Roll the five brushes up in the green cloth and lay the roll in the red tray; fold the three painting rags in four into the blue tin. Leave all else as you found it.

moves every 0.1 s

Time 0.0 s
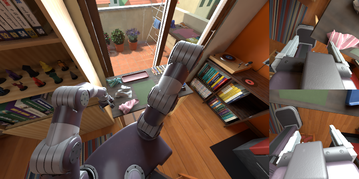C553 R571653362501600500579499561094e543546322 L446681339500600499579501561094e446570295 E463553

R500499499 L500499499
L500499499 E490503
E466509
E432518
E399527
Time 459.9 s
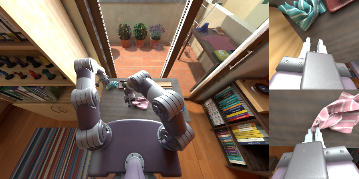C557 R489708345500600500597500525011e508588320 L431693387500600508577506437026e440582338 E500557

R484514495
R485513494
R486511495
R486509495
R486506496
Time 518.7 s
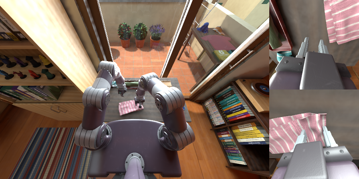C557 R512723350498600500598502521050e522600329 L471708369500600500475500403034e467588339 E500557

hold
R499502499500500501497
hold
R499502499500500501497
hold
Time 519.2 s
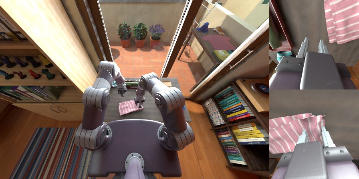C557 R512723350498600499598502521045e522600329 L471708369500600500475500403034e466588339 E500557

R499502498500500501497
hold
R499502498500500500497
hold
R498502498500500501497
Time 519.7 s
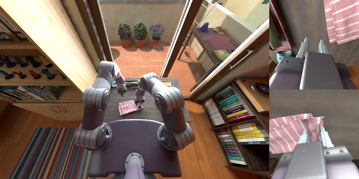C557 R511723350499600499598502521037e521600329 L471708369500600500475500403034e467588339 E500557

hold
R498502499500500501497
R498502499
R498502499500500500497
R498502498
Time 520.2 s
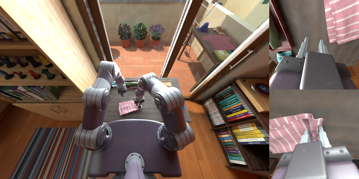C557 R511723350498600499598502521031e521600329 L471708369500600500475500403034e466588339 E500557

R498502498500500501497
R498502498
R498502499500500500497
R498502499500500500500
R498502498500500501497
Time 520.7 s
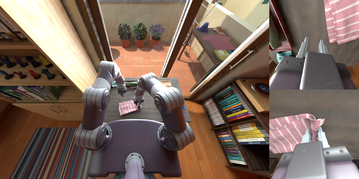C557 R510723349498600499598502522024e520600329 L471708369500600500475500403034e467588339 E500557

R498502498
R498502498500500500497
hold
R498502498500501500497
hold
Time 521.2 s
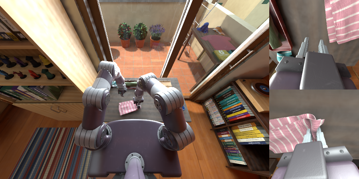C557 R509723349498600499598502521019e520600328 L471708369500600500475500403034e467588339 E500557

R499502499500500501497
hold
R500502499500500500497
hold
R499502498501500500497
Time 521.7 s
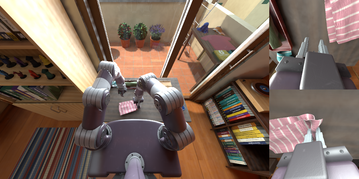C557 R509723349498600499598502521013e520600328 L471708369500600500475500403034e467588339 E500557

hold
hold
hold
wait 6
R500502499500500501494
R500502499500500501494
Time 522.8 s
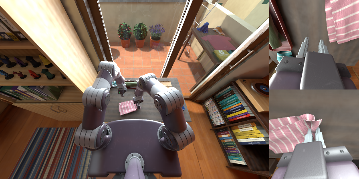C557 R509723349498600500598502521006e520600328 L471708369500600500475500403034e467588339 E500557

R500502499500500500494
hold
hold
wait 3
R500498498
R500495498
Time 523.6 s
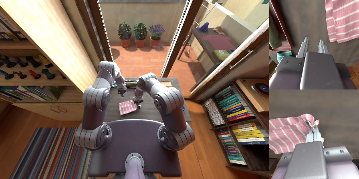C557 R509722349498600499598502521005e520600328 L471708369500600500475500403034e467588339 E500557

R500492498
R500490498
R500489498
R500489498
R499489498
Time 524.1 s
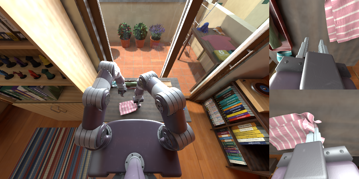C557 R508718348498600500598502521005e520595327 L471708369500600500475500403034e467588339 E500557

R498488499
R498487499
R498486499
R498486499
R498486498
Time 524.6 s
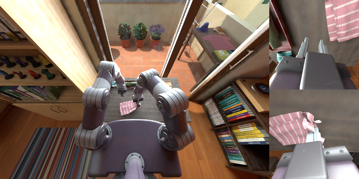C557 R507711348498600500598502521005e520589325 L471708369500600500475500403034e467588339 E500557

R498486498
R498487498
R499492499
R500497499
hold
hold
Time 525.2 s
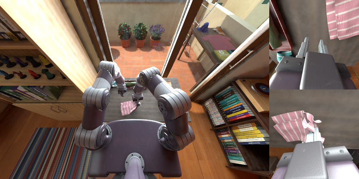C557 R506707348498600500598502521005e520585324 L471708369500600500475500403034e467588339 E500557

R500491499
R499483499
R499479499
R499480498
R499480498
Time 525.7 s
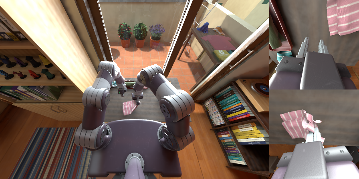C557 R506699348498600500598502521005e521579321 L471708369500600500475500403034e467588339 E500557

R499480499
R499479499
R499479499
R500480498
R500481498
